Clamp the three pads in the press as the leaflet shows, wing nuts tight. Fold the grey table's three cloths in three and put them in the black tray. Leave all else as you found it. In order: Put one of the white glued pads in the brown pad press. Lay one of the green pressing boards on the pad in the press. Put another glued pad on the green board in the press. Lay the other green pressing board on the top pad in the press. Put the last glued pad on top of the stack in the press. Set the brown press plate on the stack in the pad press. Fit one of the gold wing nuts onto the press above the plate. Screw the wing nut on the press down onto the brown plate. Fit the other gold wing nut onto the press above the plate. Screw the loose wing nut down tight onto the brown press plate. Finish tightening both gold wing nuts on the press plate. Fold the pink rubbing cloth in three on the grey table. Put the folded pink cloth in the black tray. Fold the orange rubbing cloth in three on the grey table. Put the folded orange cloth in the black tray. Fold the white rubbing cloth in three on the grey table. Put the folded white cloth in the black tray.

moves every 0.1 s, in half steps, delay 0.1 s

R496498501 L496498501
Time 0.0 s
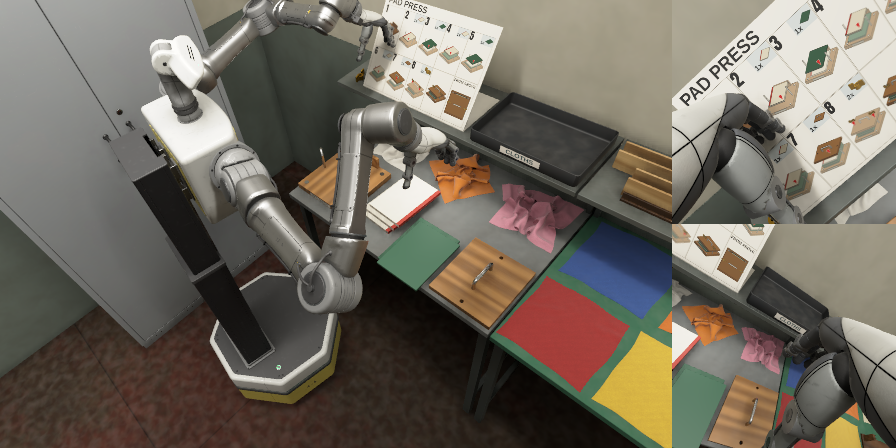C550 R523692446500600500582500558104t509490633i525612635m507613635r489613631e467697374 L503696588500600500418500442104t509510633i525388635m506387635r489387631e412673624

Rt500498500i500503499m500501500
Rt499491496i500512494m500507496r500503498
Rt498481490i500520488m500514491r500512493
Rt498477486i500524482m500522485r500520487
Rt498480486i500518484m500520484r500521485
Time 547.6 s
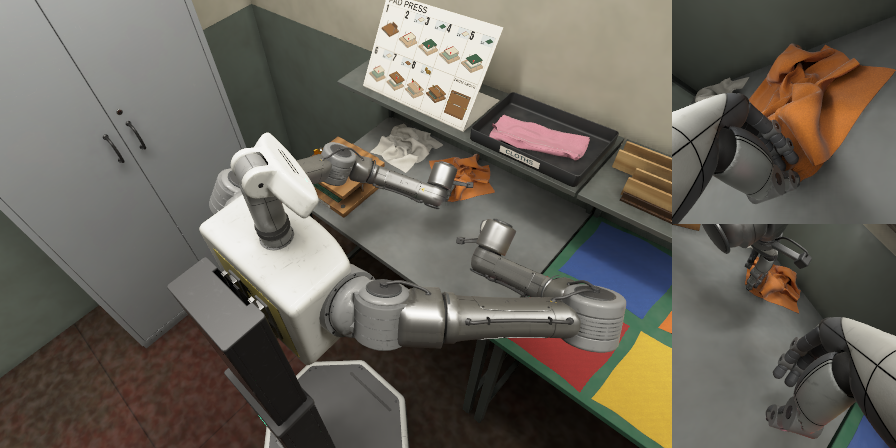C550 R570789456501600500527500596031t515527634i526574635m507574635r489544571e587705352 L555813535500600500481500402004t517461634i525441635m507441635r489457571e464734504

Lt501495500i500504500m500504500
Lt501495500i500505500m500504500
Lt501495500i500505500m500505500
Lt500499500i500505499m500505500
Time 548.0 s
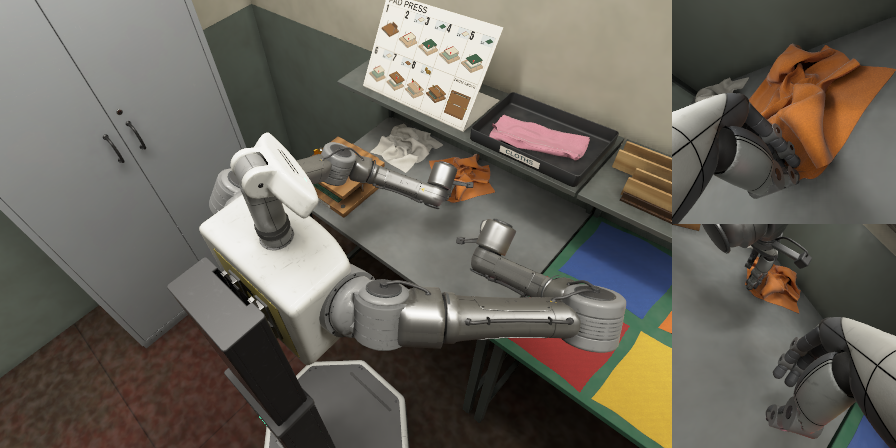C550 R570789456501600500527500596031t515527634i526574635m507574635r489544571e587705352 L555813535500600500481500402000t517459635i526445636m507445635r489457571e464734504

Lt501490497i499504498m500504498r500500499
Lt502481494i497508497m499507496r500500497
Lt503475490i497509496m499509494
Lt503475491r500500497
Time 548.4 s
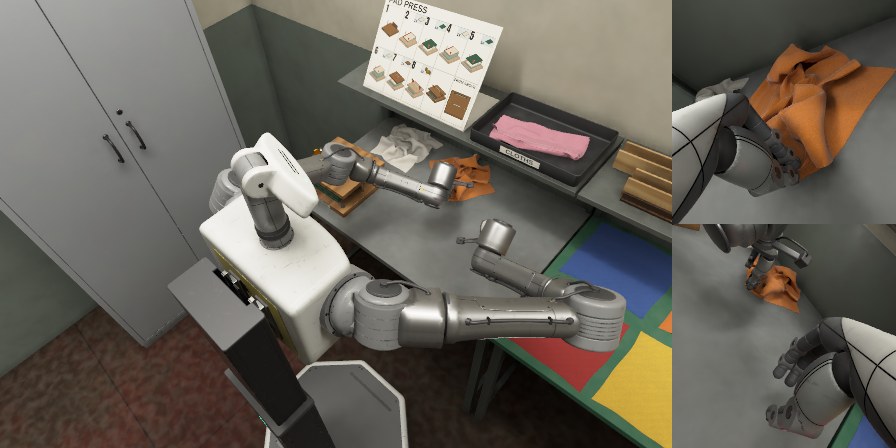C550 R570789456501600500527500596031t515527634i526574635m507574635r489544571e587705352 L555813535500600500481500402000t517458635i526447635m507447635r489457569e464734504

Lt503476491i497510496r500500497
Lt503477491r500500497
Lt503477491r500500497
Lt503477491i496510496m498510495r500499497
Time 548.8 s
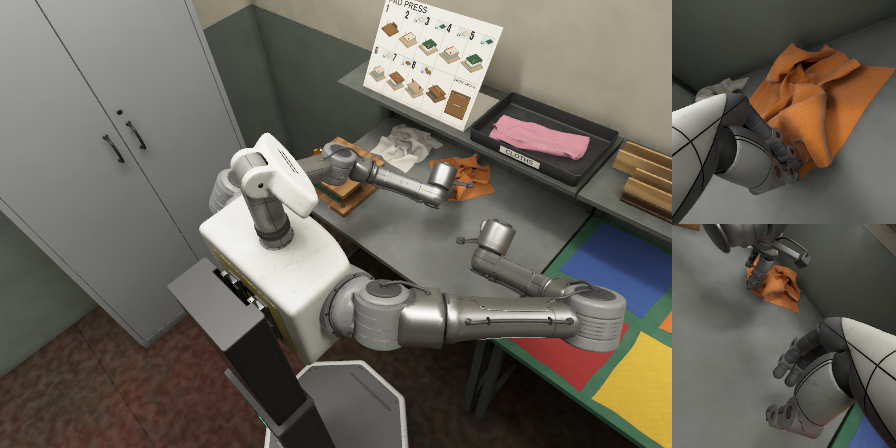C550 R570789456501600500527500596031t515527634i526574635m507574635r489544571e587705352 L555813535500600500481500402000t517457635i526447635m508447635r489457565e464734504

Lt503477491r500499497
Lt503477491r500499497
Lt503477491
Lt503477491r500499498
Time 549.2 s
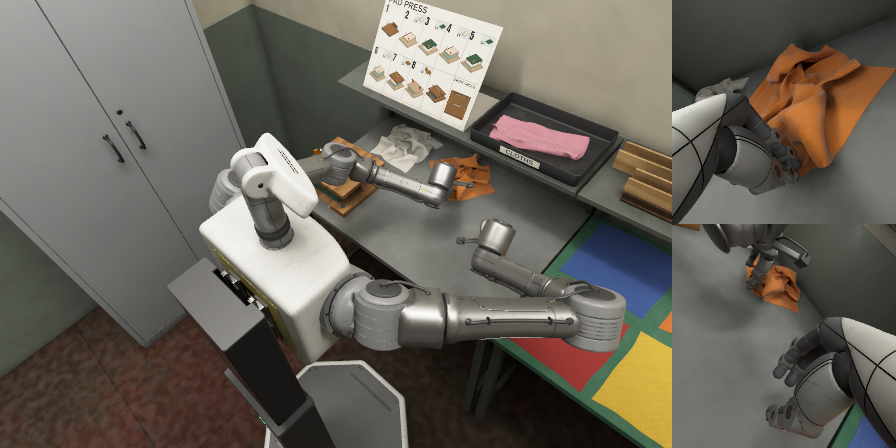C550 R570789456501600500527500596031t515527634i526574635m507574635r489544571e587705352 L555813535500600500481500402000t517457635i525447635m508447635r489455562e464734504

Lt503477491
Lt503477491r500498499
Lt503477491
Lt503477491
Lt503477491
Lt503477491
Lt503477491
Lt503477491
Lt503477491
Lt503477491
L492500497t503477491
L489494492t503477491
L484488485t503477491
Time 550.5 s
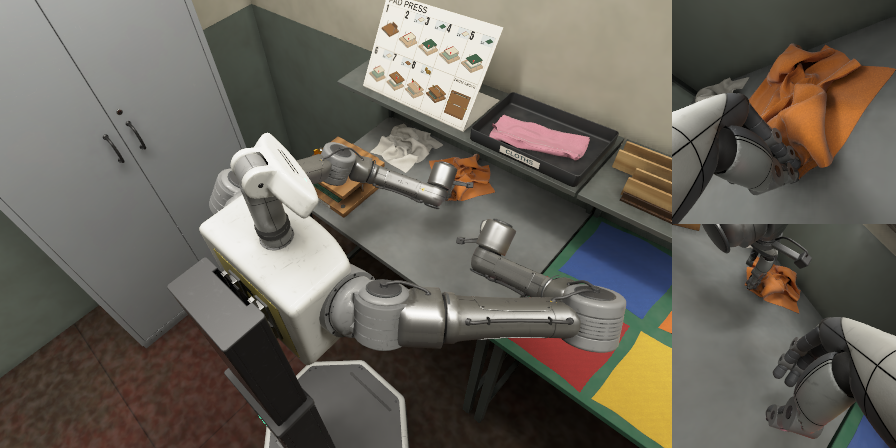C550 R570789456501600500527500596031t515527634i526574635m507574635r489544571e587705352 L554813535500600500481500402000t517457635i525447635m508447635r489453560e463734505

L477484480t503477491
L470486473500502500500t503477491e479494519
L465490468t503477491e474496520
L465494466498504502500t503477491e475502516
